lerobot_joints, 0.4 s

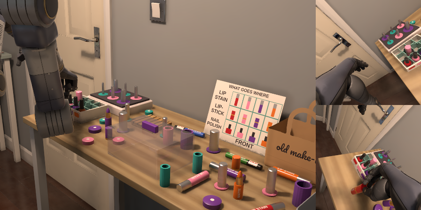R joints -33 15 -28 100 -12 -81 30, 348 125 101, 0 0 -100, 86 51 0, 3, tips 15 37 125, 24 55 125, 6 55 125, -10 40 66, -21 39 59. L joints 28 17 18 119 22 -107 -35, 382 379 192, 0 0 -100, -100 0 0, 96, tips 15 12 123, 21 -106 124, 4 -106 125, -13 -107 122, -28 -104 102. Torso joints 648. Base. Camera -341 -1016 539, 68 65 -33, 70 -72 2
{"right_j1.pos": -32.8, "right_j2.pos": 14.5, "right_j3.pos": -27.7, "right_j4.pos": 100.1, "right_j5.pos": -11.8, "right_j6.pos": -80.5, "right_j7.pos": 29.7, "right_grip.pos": 3, "right_thumb_x.pos": 15.0, "right_thumb_y.pos": 37.1, "right_thumb_z.pos": 124.5, "right_index_x.pos": 23.6, "right_index_y.pos": 55.5, "right_index_z.pos": 125.4, "right_middle_x.pos": 6.2, "right_middle_y.pos": 54.5, "right_middle_z.pos": 125.2, "right_ring_x.pos": -9.6, "right_ring_y.pos": 40.2, "right_ring_z.pos": 65.5, "right_little_x.pos": -21.5, "right_little_y.pos": 38.9, "right_little_z.pos": 59.1, "left_j1.pos": 28.2, "left_j2.pos": 16.6, "left_j3.pos": 18.1, "left_j4.pos": 118.9, "left_j5.pos": 21.9, "left_j6.pos": -106.7, "left_j7.pos": -35.2, "left_grip.pos": 100, "left_thumb_x.pos": 15.0, "left_thumb_y.pos": 12.0, "left_thumb_z.pos": 123.1, "left_index_x.pos": 21.1, "left_index_y.pos": -105.7, "left_index_z.pos": 124.2, "left_middle_x.pos": 4.0, "left_middle_y.pos": -106.2, "left_middle_z.pos": 125.3, "left_ring_x.pos": -12.6, "left_ring_y.pos": -106.9, "left_ring_z.pos": 121.5, "left_little_x.pos": -28.1, "left_little_y.pos": -104.4, "left_little_z.pos": 102.2, "t1.pos": 647.9, "forward.pos": 0.0, "left.pos": 0.0, "turn_left.pos": 0.0}

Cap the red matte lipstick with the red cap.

{"right_j1.pos": -32.6, "right_j2.pos": 13.8, "right_j3.pos": -27.8, "right_j4.pos": 99.4, "right_j5.pos": -12.1, "right_j6.pos": -79.2, "right_j7.pos": 29.8, "right_grip.pos": 0, "right_thumb_x.pos": 15.9, "right_thumb_y.pos": 45.0, "right_thumb_z.pos": 122.5, "right_index_x.pos": 23.6, "right_index_y.pos": 50.5, "right_index_z.pos": 125.4, "right_middle_x.pos": 6.2, "right_middle_y.pos": 48.7, "right_middle_z.pos": 124.3, "right_ring_x.pos": -9.6, "right_ring_y.pos": 40.2, "right_ring_z.pos": 65.7, "right_little_x.pos": -21.3, "right_little_y.pos": 39.0, "right_little_z.pos": 59.2, "left_j1.pos": 28.2, "left_j2.pos": 16.6, "left_j3.pos": 18.1, "left_j4.pos": 118.9, "left_j5.pos": 21.9, "left_j6.pos": -106.7, "left_j7.pos": -35.2, "left_grip.pos": 100, "left_thumb_x.pos": 15.0, "left_thumb_y.pos": 12.0, "left_thumb_z.pos": 123.1, "left_index_x.pos": 21.1, "left_index_y.pos": -105.7, "left_index_z.pos": 124.2, "left_middle_x.pos": 4.0, "left_middle_y.pos": -106.2, "left_middle_z.pos": 125.3, "left_ring_x.pos": -12.6, "left_ring_y.pos": -106.9, "left_ring_z.pos": 121.5, "left_little_x.pos": -28.2, "left_little_y.pos": -104.4, "left_little_z.pos": 102.2, "t1.pos": 647.8, "forward.pos": 0.0, "left.pos": 0.0, "turn_left.pos": 0.0}
